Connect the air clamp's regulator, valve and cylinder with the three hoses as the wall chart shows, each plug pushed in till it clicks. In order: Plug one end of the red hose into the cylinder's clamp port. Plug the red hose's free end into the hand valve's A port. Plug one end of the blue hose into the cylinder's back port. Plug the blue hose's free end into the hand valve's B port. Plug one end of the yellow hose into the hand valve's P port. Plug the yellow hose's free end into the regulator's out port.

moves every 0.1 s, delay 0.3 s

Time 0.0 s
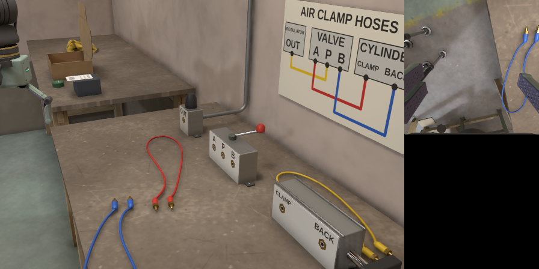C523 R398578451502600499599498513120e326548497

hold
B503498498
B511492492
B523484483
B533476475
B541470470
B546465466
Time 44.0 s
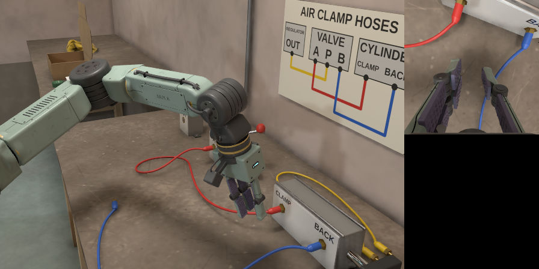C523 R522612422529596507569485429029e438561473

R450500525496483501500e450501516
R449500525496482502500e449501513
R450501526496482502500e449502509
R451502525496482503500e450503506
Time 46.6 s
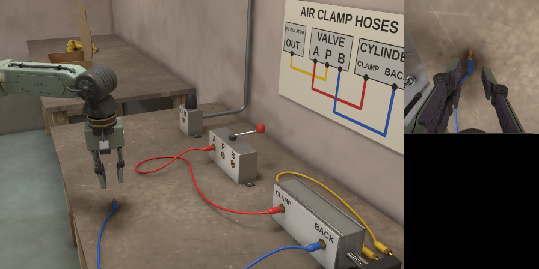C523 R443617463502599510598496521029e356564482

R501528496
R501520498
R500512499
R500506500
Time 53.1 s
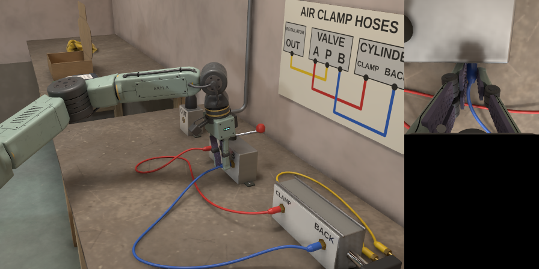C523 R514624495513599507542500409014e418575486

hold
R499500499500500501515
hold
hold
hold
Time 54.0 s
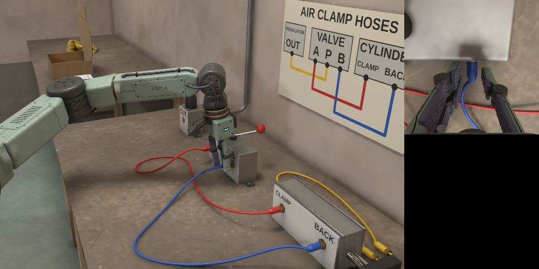C523 R514624495514599507543500409029e416575487

hold
R499490500
R498478498500501499500
R496465490502504498500e493481498
R495460482504508496500e489479499
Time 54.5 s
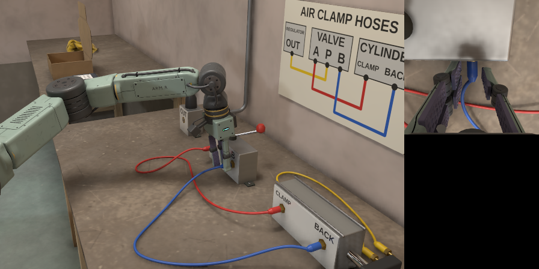C523 R514624495513599507543500410029e416575487

R495465476506512495500e486483500
R497475471507515494500e486487500
R501484470507515495500
R504487468507516496500
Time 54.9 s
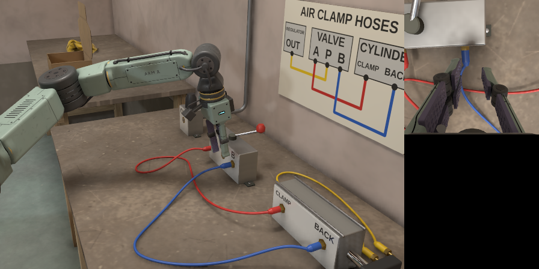C523 R512608489519598510535503406029e413568486

R506490467507517496500
R508492465507518497500e504495498
R510494464506518498500e509494496
R512495464505517499500e513495495
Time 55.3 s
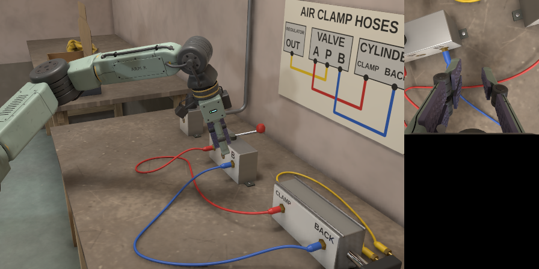C523 R513601476529595515512512401029e409564486

R515496463505518499500e517497494
R516496464505518499500e519497493
R516497465505518500500e521497492
R519497463505518500500e524497490
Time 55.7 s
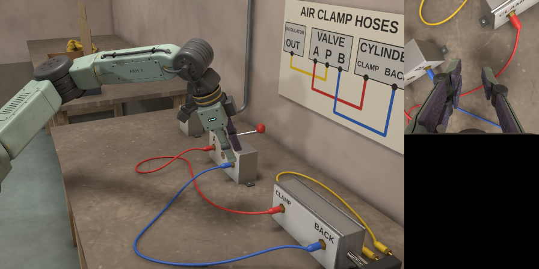C523 R517599460536592515486521403029e413562485

R521498463505518501500e527498488
R521498464505518501500e528499486
R523498465504518501500e528499485
R524499464504518501500e530500483
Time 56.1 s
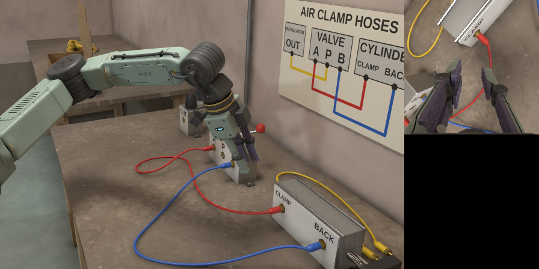C523 R525597444539591512461528412029e422560481

R526500465504518501500e530501481
R528501466504519502500e532502478
R529501468504518502500e532503476
R528502469503517502500e530503475
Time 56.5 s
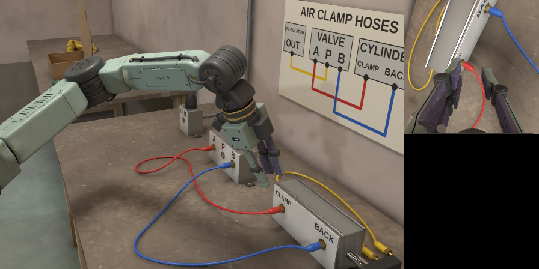C523 R535597428540591507438533428029e435560474

R524502474502514501500
R519501481502511501500
R510501491
R504500497500502500500
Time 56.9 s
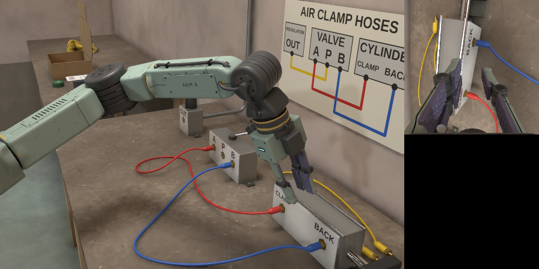C523 R547597414538593502421533449029e449561463

hold
hold
hold
B508499500
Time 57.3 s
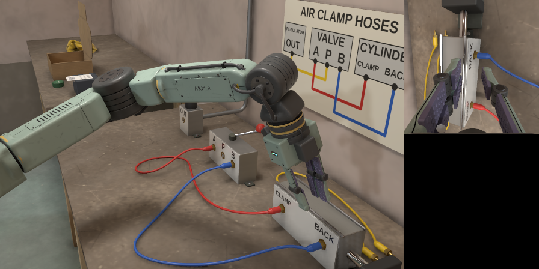C523 R551598411537593500417533456029e454562458

B522498500
B538497500
B549495500
B556494501
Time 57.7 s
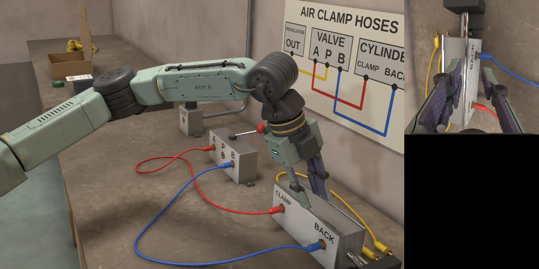C523 R552597411537593500417534456029e455562458

B555495501
R499500500 B549496500
B537496500
B523497500
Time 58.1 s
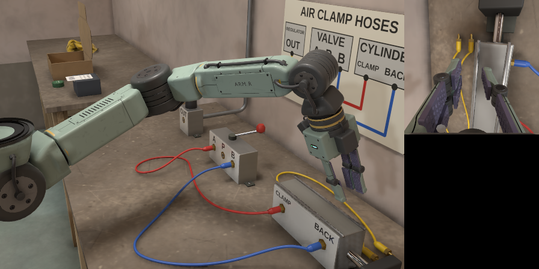C523 R573598419537593500417533455029e473562465

hold
hold
hold
hold
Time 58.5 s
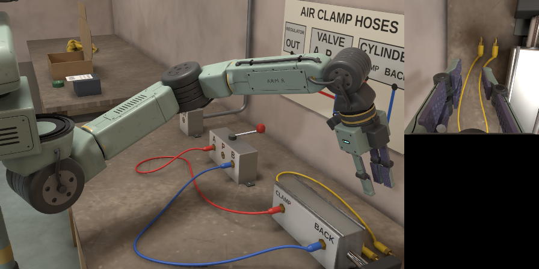C523 R587598424537593500417533456029e490562471

hold
hold
hold
hold
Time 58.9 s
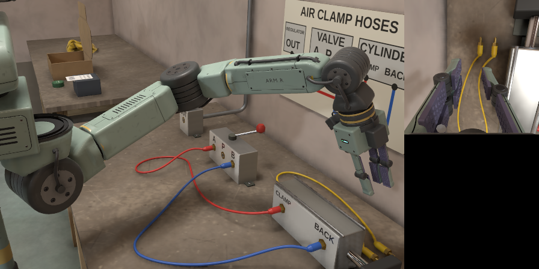C523 R586598423537593500417533456029e489562470

R501502499500500503500
R502505497500500506500
R503509493499500510500
R504513491498501513500
R505516491498501515500
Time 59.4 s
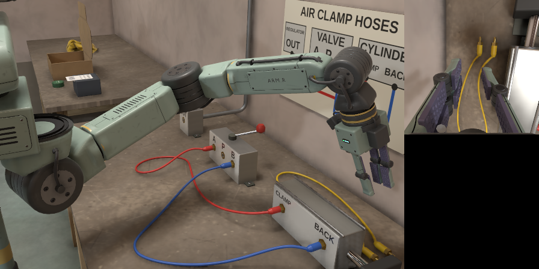C523 R586598423534594500416531456029e490562470

R505520491498500516500
R503525491497500515500
R503529492496501514500
R502526496496501509500
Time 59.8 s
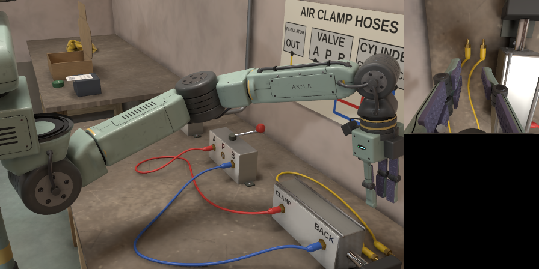C523 R588604420515599497411512456029e498565460

R501520497497500504500e504509495
R500510499
hold
R500500501500500500500
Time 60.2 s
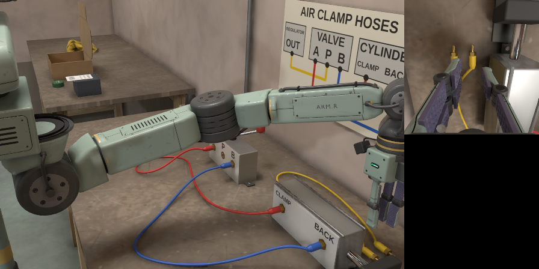C523 R589615417497600492410494457029e506572448

hold
hold
R499509501500500500497
R497519503
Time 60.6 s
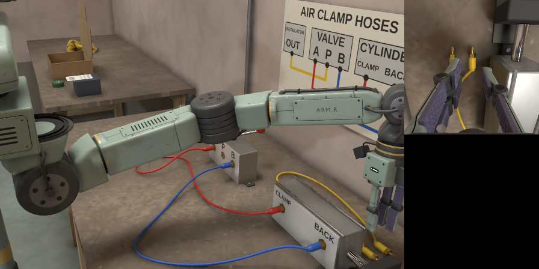C523 R589617417497600491410493456029e506572448

R496528505
R496531504
R497529503
R499521501e497509506
